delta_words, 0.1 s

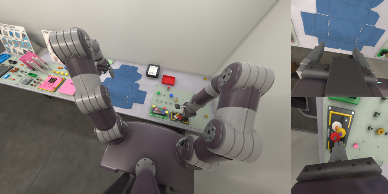R 289 697 245, -1 100 -1, -10 0 99, 2. L -288 540 495, 0 100 0, 97 0 -24, 94. Base. Camera 753, 0 87 50, 100 0 0

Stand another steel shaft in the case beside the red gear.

R right 1 down 5 close 2 L right 0 tipaway 0 B500500500
